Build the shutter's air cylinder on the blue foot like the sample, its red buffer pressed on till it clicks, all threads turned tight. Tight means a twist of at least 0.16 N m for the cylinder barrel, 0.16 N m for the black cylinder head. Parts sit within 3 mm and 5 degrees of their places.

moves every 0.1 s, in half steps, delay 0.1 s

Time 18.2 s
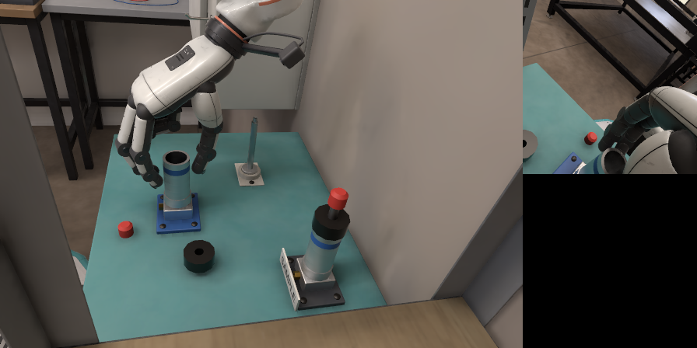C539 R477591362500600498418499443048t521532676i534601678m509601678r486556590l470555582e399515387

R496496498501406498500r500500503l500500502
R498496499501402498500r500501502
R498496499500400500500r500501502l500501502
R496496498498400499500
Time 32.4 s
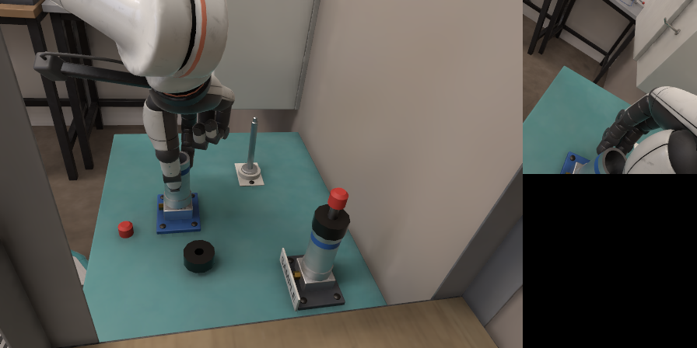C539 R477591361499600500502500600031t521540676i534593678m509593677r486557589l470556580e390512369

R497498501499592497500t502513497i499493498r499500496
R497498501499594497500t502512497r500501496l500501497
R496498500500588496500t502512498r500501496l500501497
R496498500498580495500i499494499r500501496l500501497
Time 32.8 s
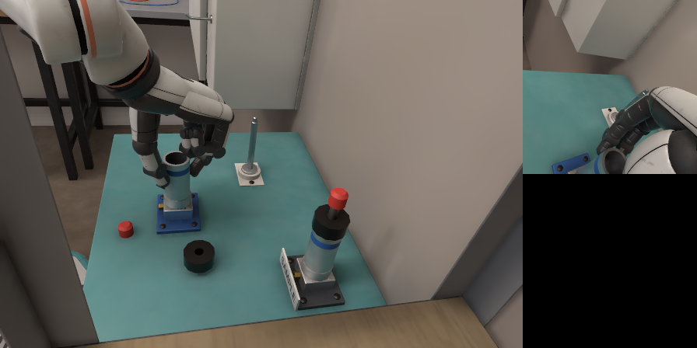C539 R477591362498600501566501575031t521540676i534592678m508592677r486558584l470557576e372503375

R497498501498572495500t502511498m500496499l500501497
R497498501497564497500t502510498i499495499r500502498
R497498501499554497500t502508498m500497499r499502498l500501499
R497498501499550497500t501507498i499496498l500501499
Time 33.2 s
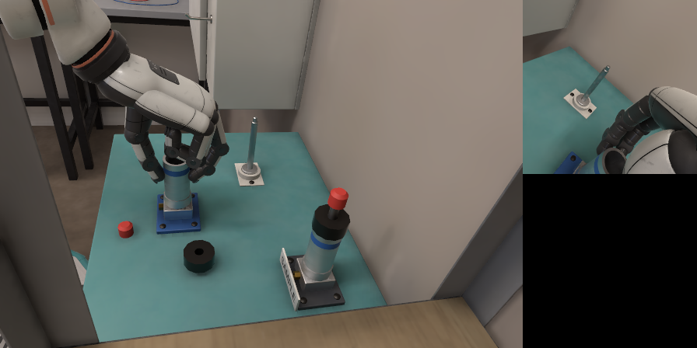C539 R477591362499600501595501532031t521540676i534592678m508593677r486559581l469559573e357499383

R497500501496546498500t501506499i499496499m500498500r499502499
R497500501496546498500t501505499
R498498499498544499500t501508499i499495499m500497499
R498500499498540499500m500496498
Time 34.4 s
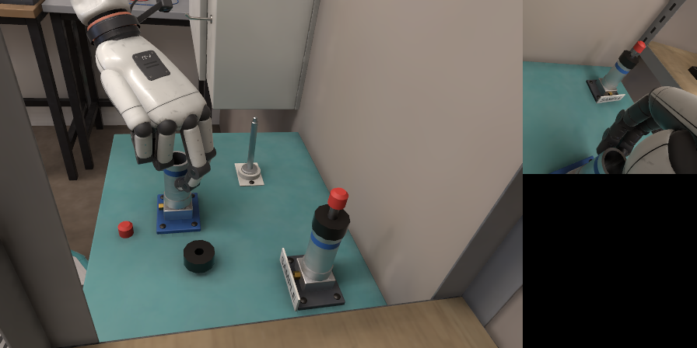C539 R477591362501600501576500435031t522540677i534593678m508593678r485561580l469560572e348498387

R498500499499580502500t501505499i499496499
R500500500499592502500l501499501
R500500500500596504500t500508499i499495499
R500500500500598504500t500510498m500497499
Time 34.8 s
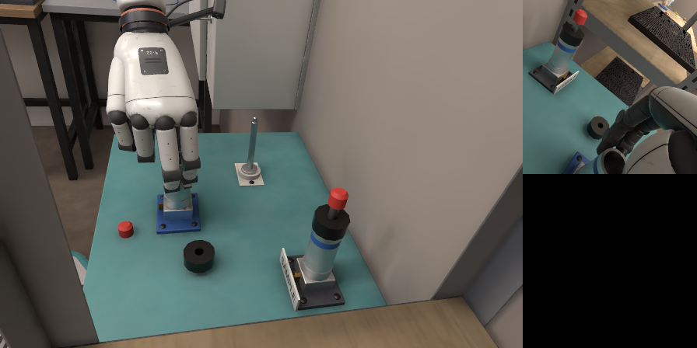C539 R477591362502600500515500401032t522539677i533592678m509592677r485561580l469559573e366501389

R500500500500600504500
R498500499502598505500t501508498m500498500
R498500499503600503500
R498500499503598503500t502507499i500497499
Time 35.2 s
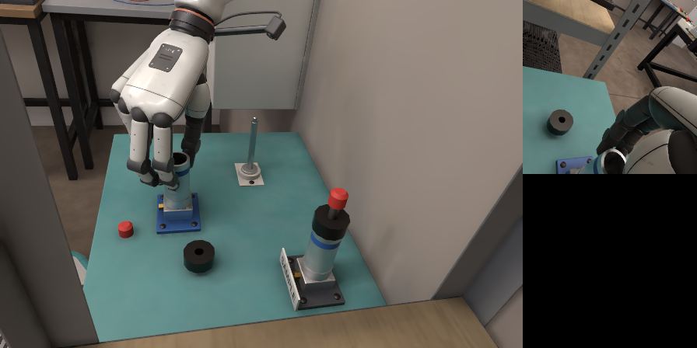C539 R477591362501600499442500419032t521538677i533592678m509592678r485561580l469559573e389509389

R498500499503596503500t502506499m500499500r500499501
R498500499504596502500r500499502l501500502
R500502500504580500500t501505499i499498500m501500500r500499502l501499502
R501502498506544501500r500499503l501499503
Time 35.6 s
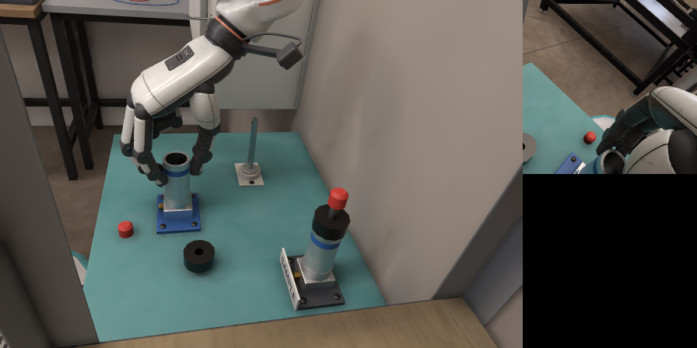C539 R477591362501600498405500468032t521538677i534592678m509592678r485560582l469559574e402518385

Rt502504499r500499503l501499503
Ri500498499r500499503
R499500502502500501500r500499502l501499502
Rt502505499
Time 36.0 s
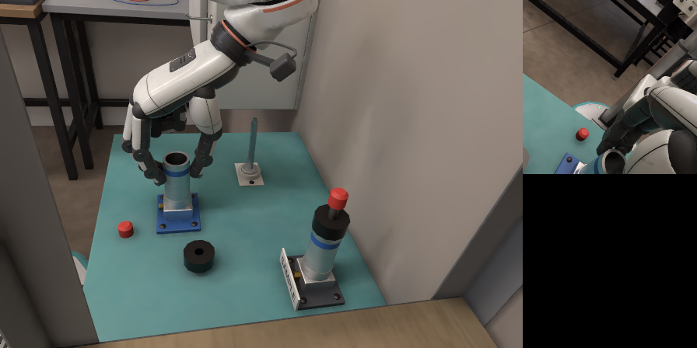C539 R477591362500600500402500479033t521538677i534592678m509593678r486559585l469557577e406521382

Rt502507499i499497499m499497499
Rt501504499i499498499m500498499r500500499l500501499
Rt500501500i500499500m500499500
Rt500499500i500501500m501501500r500501500
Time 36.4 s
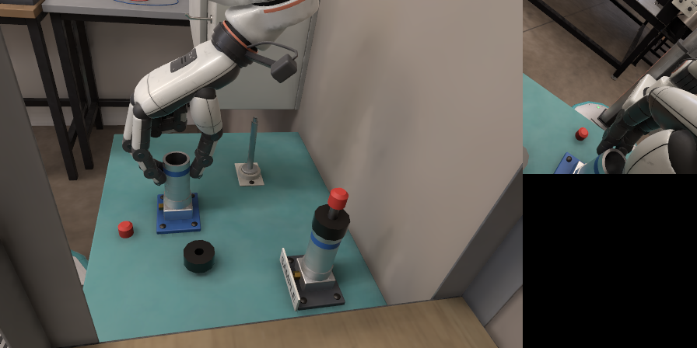C539 R478591362500600500402500479033t521539677i534593678m509593678r486559585l469557577e406521382

Rt500498500i500501500m500502500r500500501
Rt500497500i500502500m500503500l500499501
Rt500497500i500503500m500503500
R496498498500496500500t500495500i500507500m500506500r500499502l501500502
R496498498498482499500i500505500r500498504l501499503
R497498501499462497500r500498504l501499505
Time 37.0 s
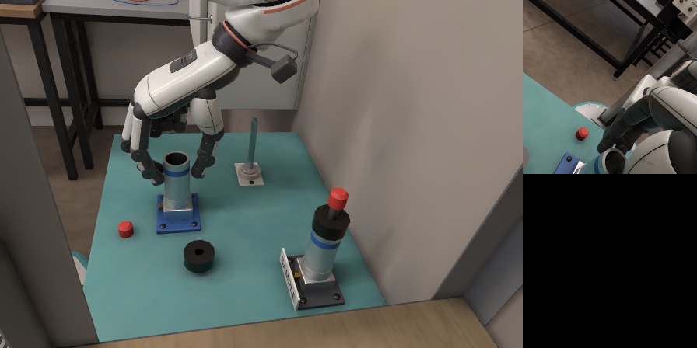C539 R477591361500600500403500476044t521534677i534599678m509599678r486558587l469557579e405520383

R497498501500434500500r500500503l501498504
R498496499500412500500r500500503l500500503
R497496501498404499500r500500503l500500502
R497496501499404497500
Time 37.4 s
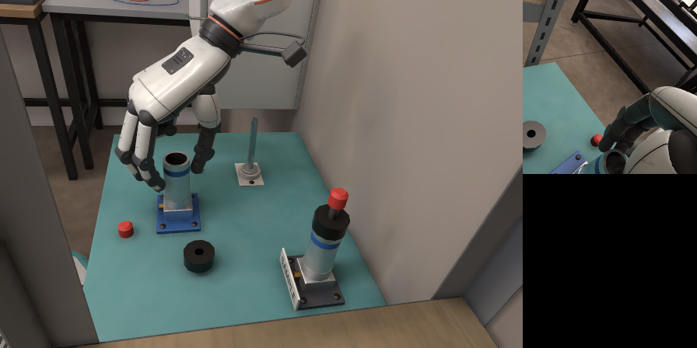C539 R478591361499600501423500436047t521532677i534600678m509601678r486557591l470555583e397514387

R497496501499400497500
R496496500499402497500
R496496500499400497500
R496496500500402496500
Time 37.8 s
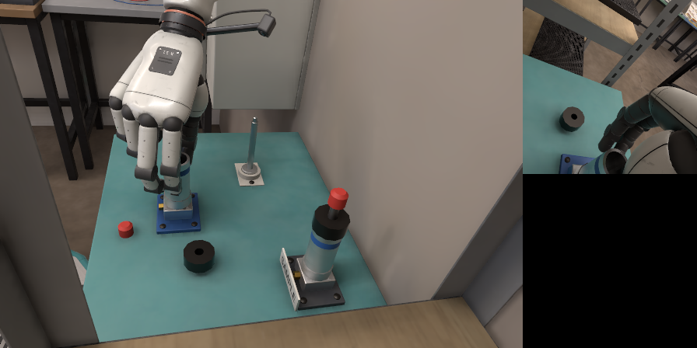C539 R478591362499600501488500401047t521532677i534600678m509601678r486557593l469555584e376504389

R496496500500406496500
R496496498498414495500
R496496498500420496500
R496496498502430496500
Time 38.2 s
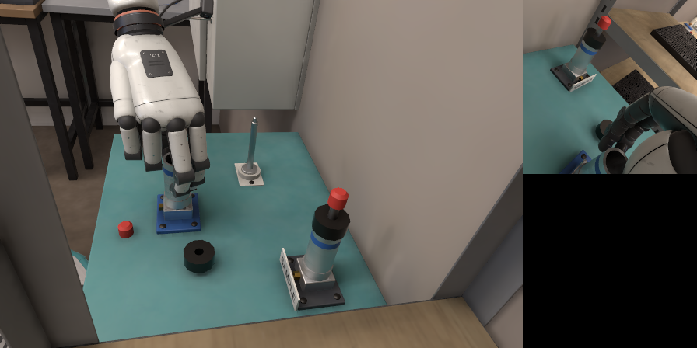C539 R477592362499600500556501417047t521532677i534600678m509601678r486557593l469555584e356499388

R497496497500448496500
R497496497500456496500
R497498497501458498500
R499498497501458498500
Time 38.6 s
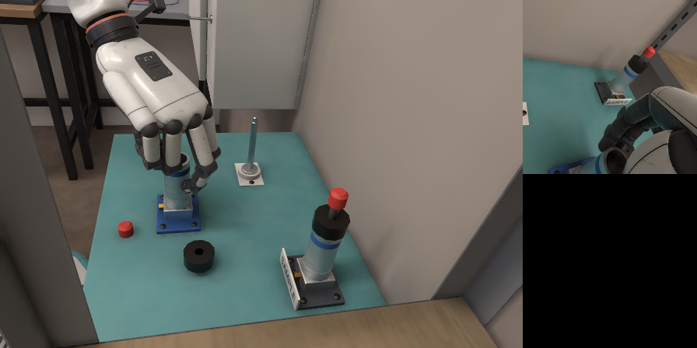C539 R477592362499600500586500450047t521532677i534600678m509601678r486557593l469555584e348498387

R499498497501458498500
R497498497501458498500
R497498497501458498500
R499500497503460499500
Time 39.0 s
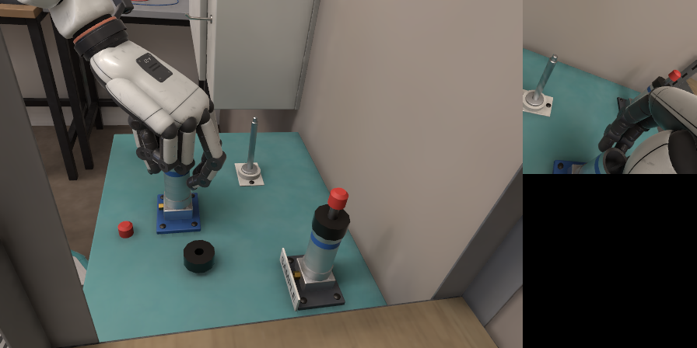C539 R477591362500600499599500484047t521532677i534600678m509601678r486557593l469555584e347498387

R501500498503460499500
R501498498503456499500
R498498499502452501500
R499498497500448500500
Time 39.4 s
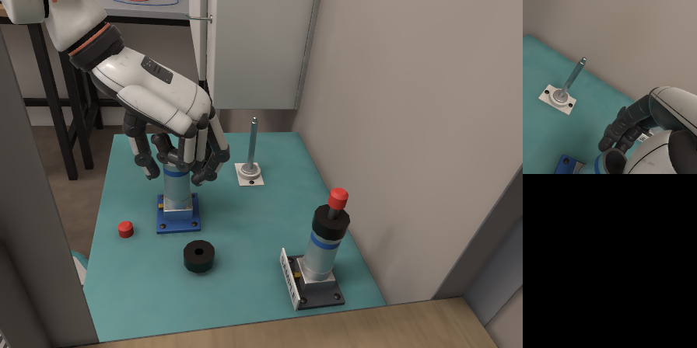C539 R477592362500600499599500512047t521532677i534600678m509601678r486557593l469555584e351498386

R501498498503448499500
R500498500503444499500
R498500499502434501500
R499500497501422503500
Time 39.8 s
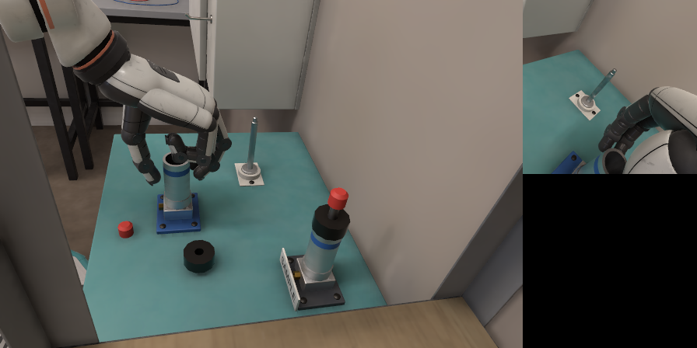C539 R477591362501600499587500550047t521532677i534600678m509601678r486557593l469555584e359499382

R501500498501414503500
R501500498501408503500
R501500498503406503500
R500500500502410505500
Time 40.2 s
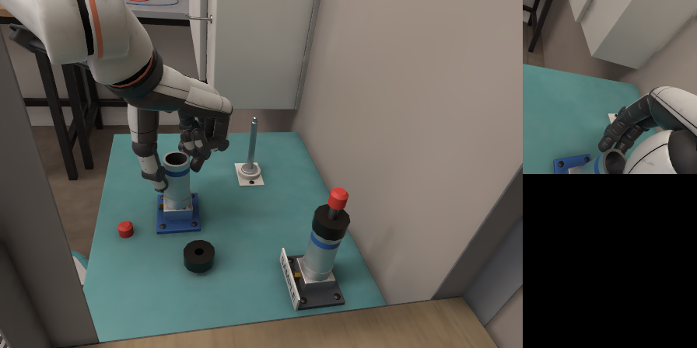C539 R477591362502600498538501592047t521532677i534600678m509601678r486557593l469555584e376505373

R500500500500414504500
R500500500500444504500
R499500502502478505500
hold
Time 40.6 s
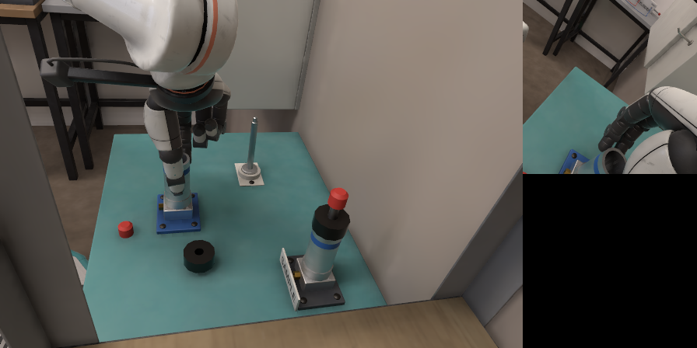C539 R477591361502600500481501598047t521532677i534600678m509601678r486557593l469555584e392513369

hold
hold
hold
Rt500505500i500496500m500495500
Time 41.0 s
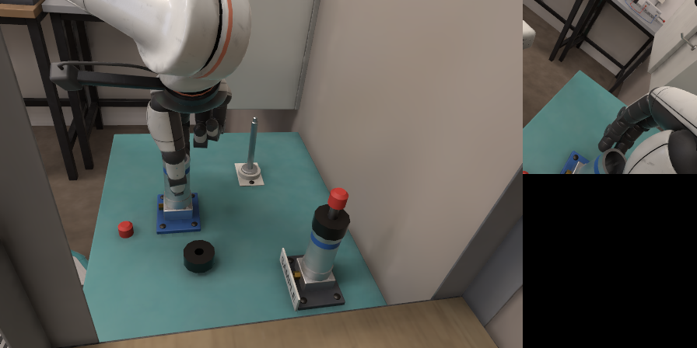C539 R477591362500600500479500598047t521532677i534600678m509601678r486557593l469555584e394515368

hold
Rt500505500i500496500m500495500
Rt500504500i500496500m500495500
Rt500504500i500496500
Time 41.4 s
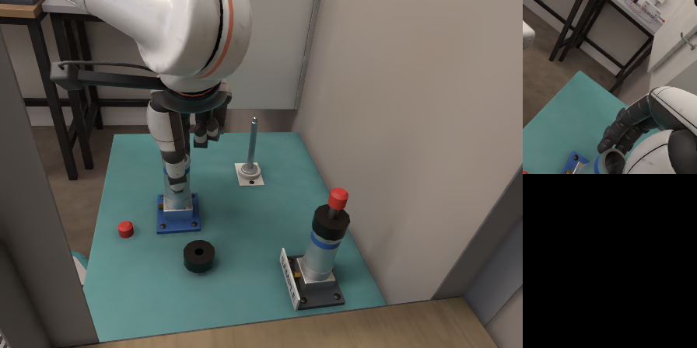C539 R477591362500600500479500598037t521537677i534596678m509595678r486557593l469555584e394515368

R498498499500502500500i500499500m499499500
R498498499500514500500t501510498i499497499m499496498r500501497l501501497
R497498501500530500500t502517495i499494498m499493497r500500496l501501496
R497498501500556500500t502513496r500500496
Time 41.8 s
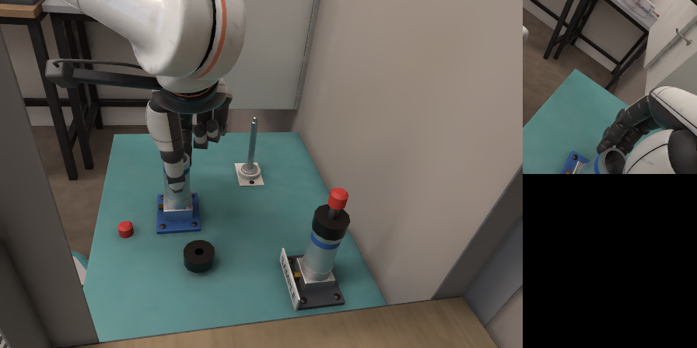C539 R477591361500600500487500599032t521540676i534594678m509593678r486557592l470556583e393514368

R497498501501580498500t501513497i499493499m500493498r500500496l501501496
R495498502499592497500r500500496
R495498502499594497500r500501496l501501497
R497498501500592496500t501512497r500501496l500501497
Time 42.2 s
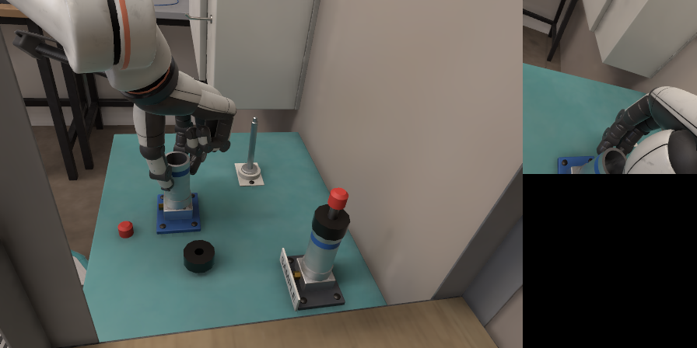C539 R477592362498600500545501589031t521540676i534593678m509592677r486557587l470557578e379506372

R496498500500584496500t502511498i499496499m500495499r500501496l500501497
R496498500500576496500t502509498m500496499r499501496l500501497
R497498501497568497500t501508498i499497499m500496499r499501497l500501497
R497498501497558497500t501507498m500497499r499502498
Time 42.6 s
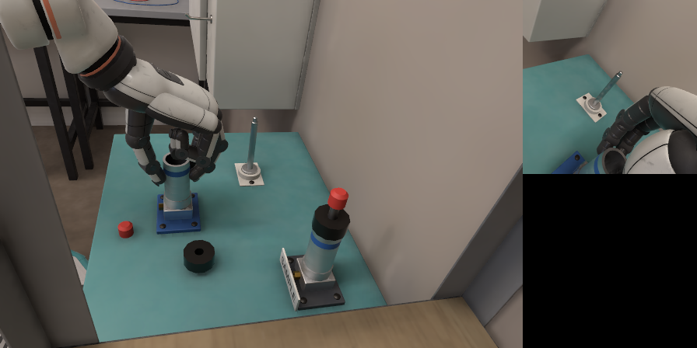C539 R477592362499600501589501546031t521540676i534593678m509592678r486558582l470559574e362500381

R497500501499550497500t501506499r500502498l500501498
R497500501498548499500t501507499
R497500501498546499500t501508498i500496499m500496499r500502499
R497500501498546499500
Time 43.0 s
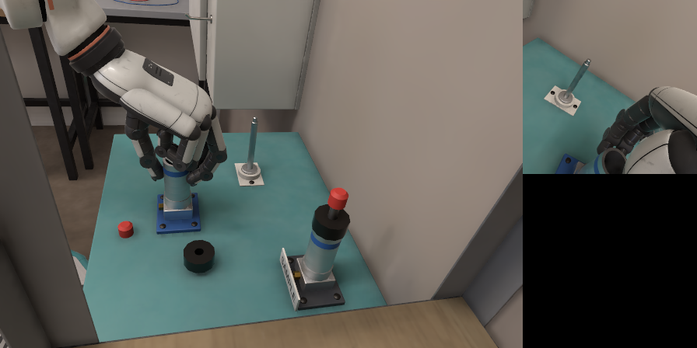C539 R477592362499600501600501509032t521540676i533593678m509592678r486560580l469560572e352499386

R497500501498544499500
R497500501497540501500
R497498501497540501500
R497500501497540501500t501509498i499495499
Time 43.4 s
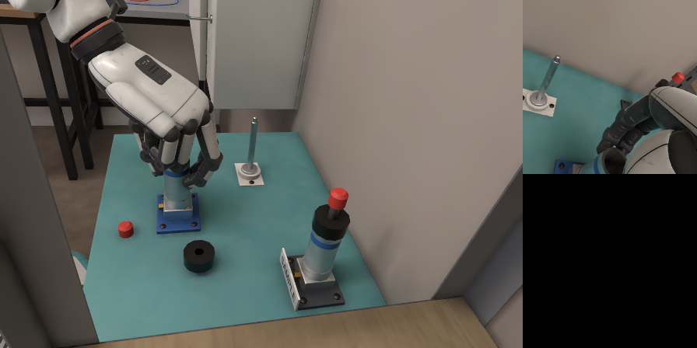C539 R477592362500600501597500477031t521540676i534593678m509593678r486561580l469560572e347498387

R497500501497542501500
R497500501499546502500m500495498
R500500500499550502500t500508498
R500500500499550502500
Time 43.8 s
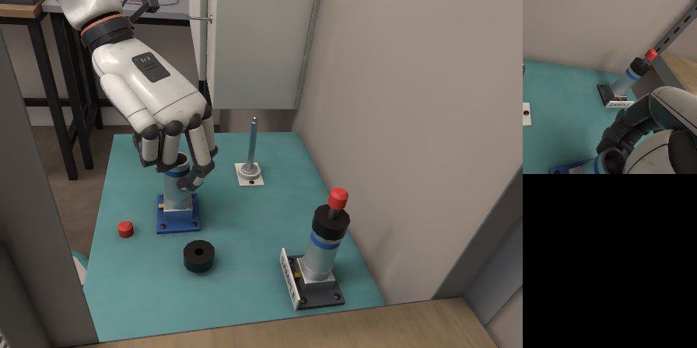C539 R477591362500600501584500445031t521540676i534593678m509593678r486561580l469560572e347498388

R498498499497554501500
R498500499499572502500
R500500500498588504500
R500498500498594504500
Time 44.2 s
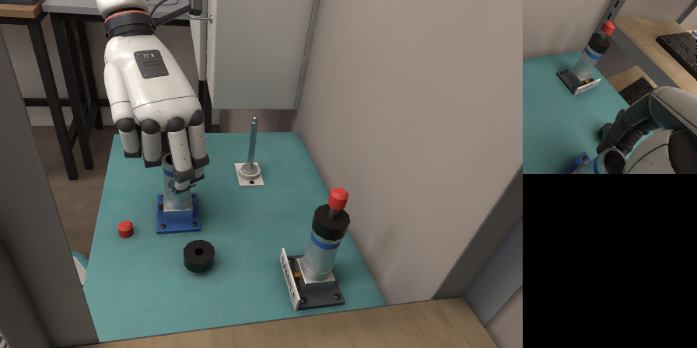C539 R477591362501600501547500412031t521540676i534593678m509592677r486561580l469560572e354499388

R500500500500596504500
R500500500500598504500
R498498499500598504500
R498500499503600503500
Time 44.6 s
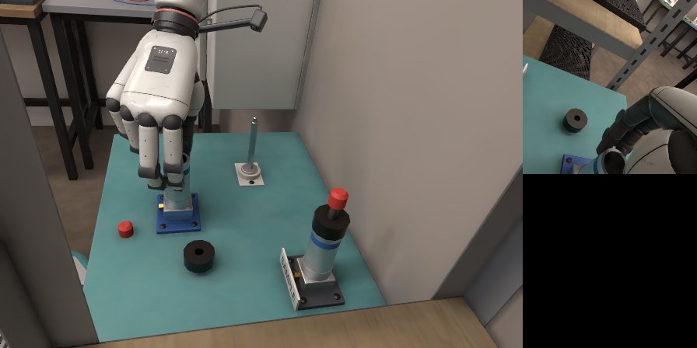C539 R477591362502600499466500406032t521539676i534592678m509592677r486561580l469560572e382506389

R499500497503598503500
R499498497503598503500
R498498499503596503500t502510498i499497499m500497499
R498500499504592502500
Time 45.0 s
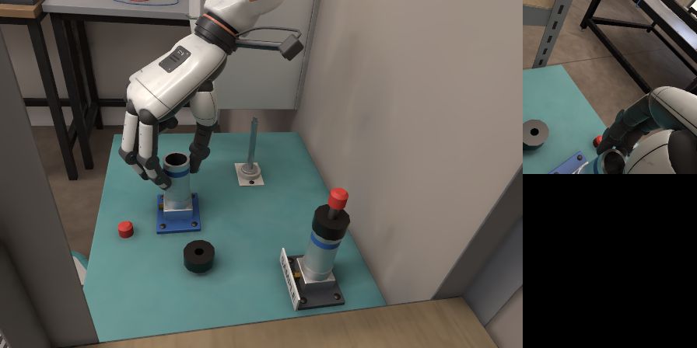C539 R477591362501600499411500455032t520539676i534592678m509592677r486561580l469560572e401517386

R500500500504558502500
hold
hold
hold
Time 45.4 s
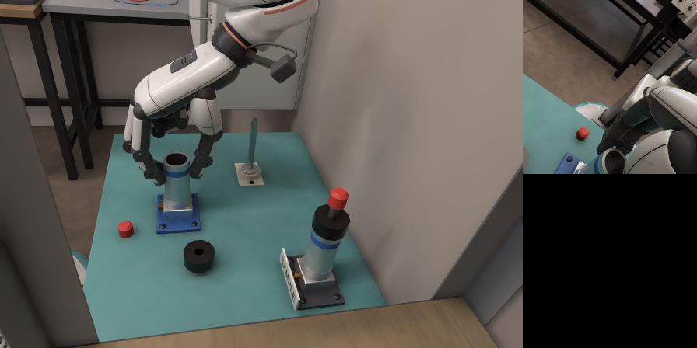C539 R478591362500600499402500479032t520539676i534593678m509592678r486561580l469560572e406521383

Rt501505499i499498499m500498499
R498498499501502498500t500501500i500499500m500499500
Rt500499500i500501500m500501500
R496498498500500500500t500498500i500502500m500502500
Rt500498500i500503500m500503500
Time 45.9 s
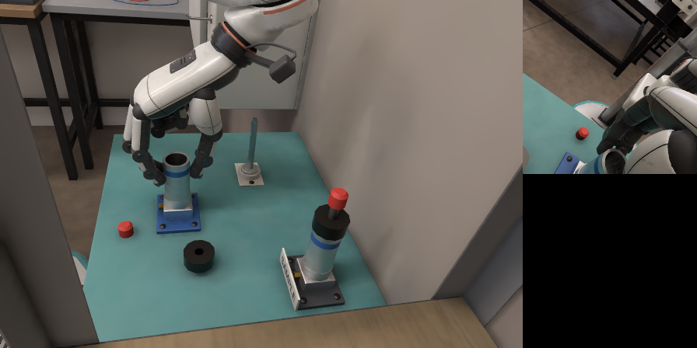C539 R478591362500600500402500479033t520538676i534593678m509593678r486561580l469560572e406521382

R498498499500496500500t501498500i500503500m500503500
R497498501500470500500t501495500i500505500m500506500r500499502l500499502
R497498501500442500500t501496500r500499505l501497507
R497498501498420499500r500498505l501498505
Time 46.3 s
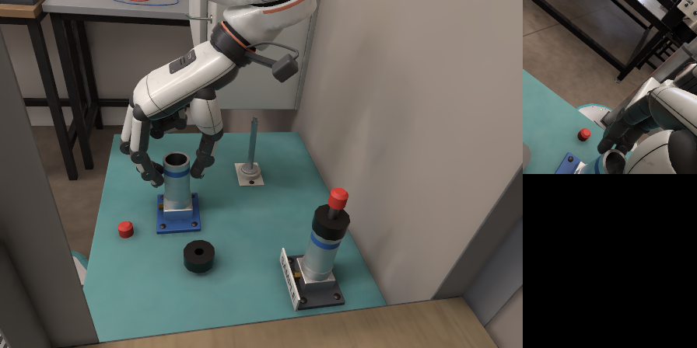C539 R477592362500600500407500464043t521534676i534598678m509598678r486560581l469559573e402518385

R497498501499406497500i500501500r500497509l501498508
R497496501499402497500r500499505
R497496501498402499500r500501505l501499505
R497496501498400499500r500500503
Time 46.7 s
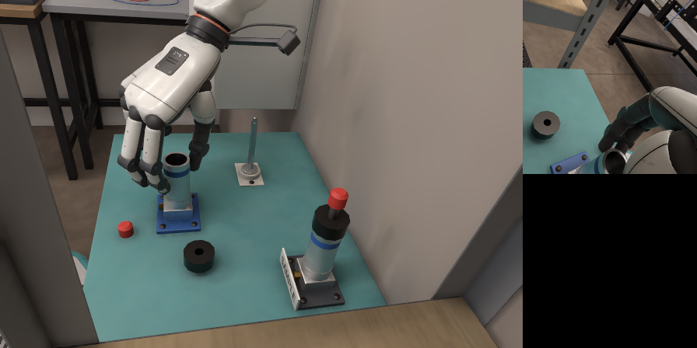C539 R477592361500600501444500417046t521533676i534600678m509600678r486558589l469556581e390510389

R497496501499400497500r500499504l500500502
R496496500500402496500r500499502l500499501
R496496500500400496500r500499502
R496496498500406496500
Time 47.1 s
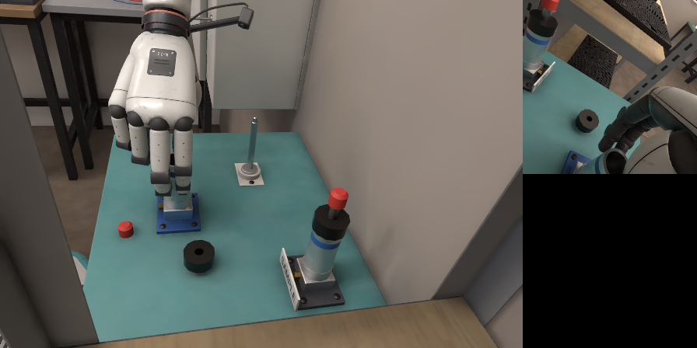C539 R478592362498600500517501401046t521532676i534600678m509600678r486558593l469556584e368501389

R496496498500420496500
R496496498500432496500
R496498498500438496500
R496498498502446496500
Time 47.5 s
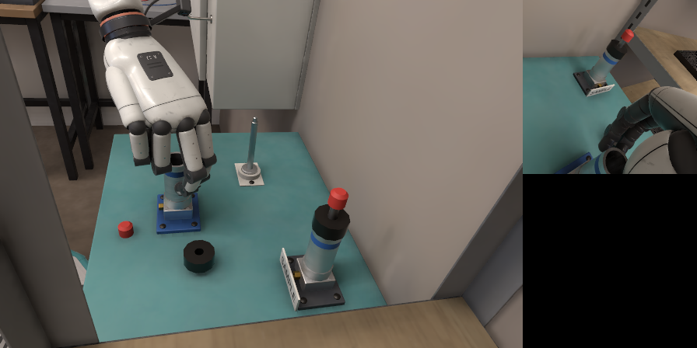C539 R477592362498600500572501431046t521532676i534600678m509600678r486557594l470555584e351498387

R497496497502454496500
R499496497501458498500
R499498497501458498500
R499500497501460498500
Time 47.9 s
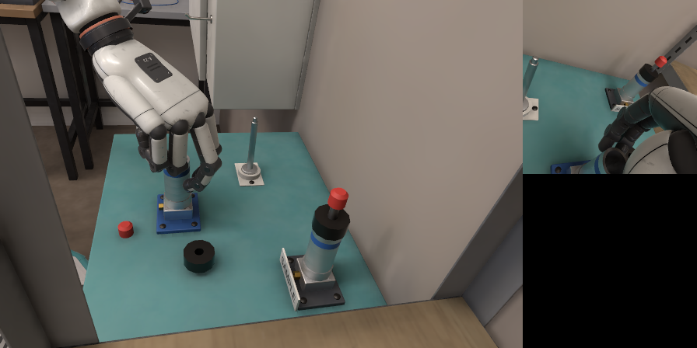C539 R477592362499600500593501462046t521532676i534600678m509600678r486557594l470555584e347498388

R497500497501460498500
R499498497501458498500
R499498497503458499500
R498498499503460499500
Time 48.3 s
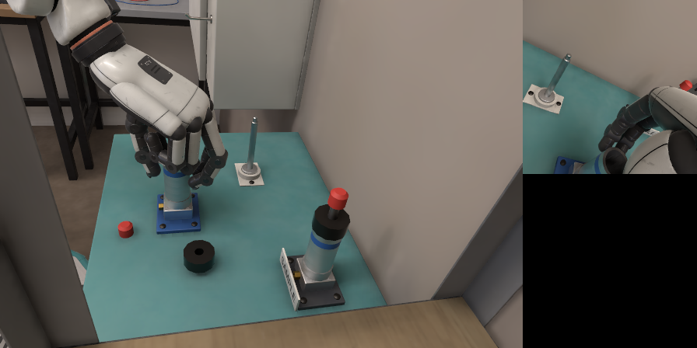C539 R477592362499600499600501498046t521532676i534600678m509600678r486557594l470555584e349498387

R498498499503460499500
R498498499503454499500
R501498498503448499500
R501500498500440500500
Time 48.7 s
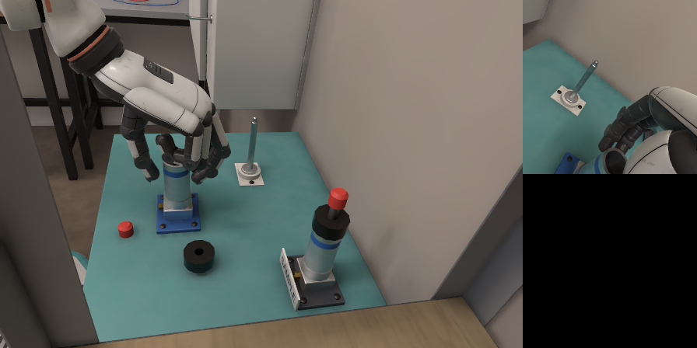C539 R477592362500600499597500526046t521532676i534600678m509600678r486557594l470555584e353499385

R501500498502440501500
R500500500502460501500
hold
hold
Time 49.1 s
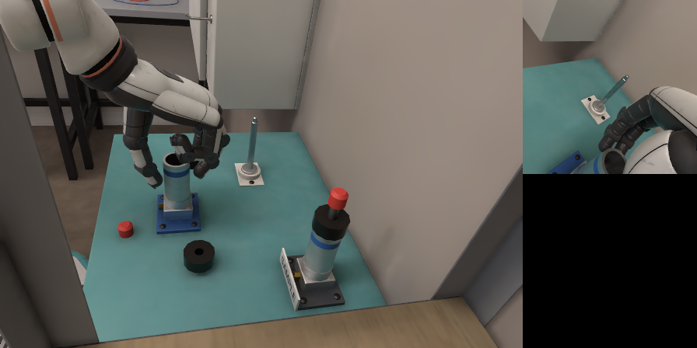C539 R477592362501600499578500562046t521532676i534600678m509600678r486557594l470555584e363500380

hold
R498498499502500501500
hold
R498500499t500504500i500497500m500496500
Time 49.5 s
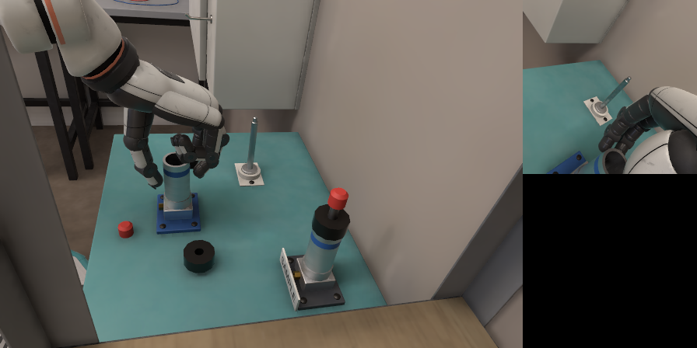C539 R477592362500600500578500562046t521532676i534600678m509600678r486557594l470555584e364500379

Rt500505500i500496500
Rm500495500
Rt500504500i500496500m500495500
Rt500503500i500496500m500495500
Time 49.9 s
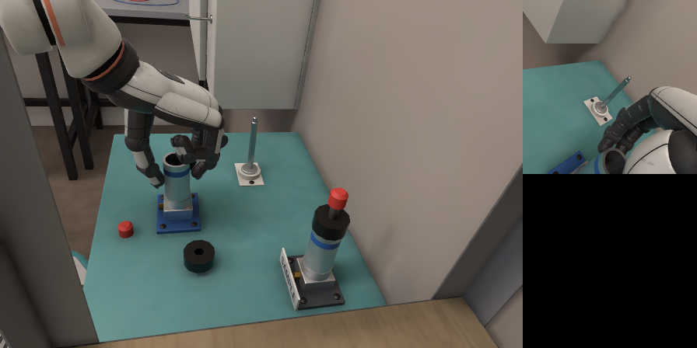C539 R477592362500600500578500562038t521537676i534596678m509596678r486557594l470555584e364500379

Rt500503500i500496500m500495500
R497498501500510500500i500499500m500499500
R497498501500534500500t501514497i499495499m500494498r500501497l501501498
R498498499500552500500t503525493i498490497m499489495r500500496l501501496
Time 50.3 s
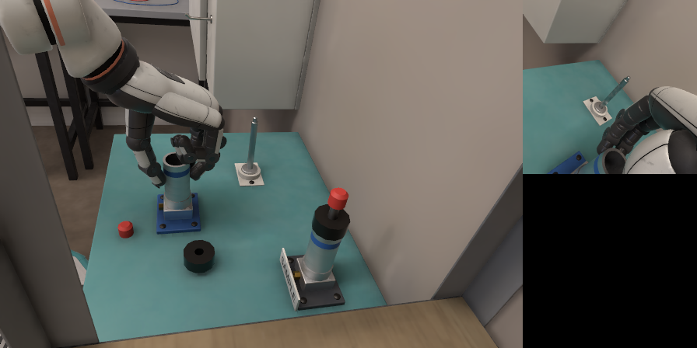C539 R477592362500600500582500557034t520538677i534594678m509593678r486557594l470555584e361500381

R497498501500554500500t505529491i498487496m499486494r500500496
R497498501498550499500t506530491i498486496m499484494r500500496l501501496
R497498501498550499500t507529491r500500496l501501497
R497498501498550499500r500500496l501501497
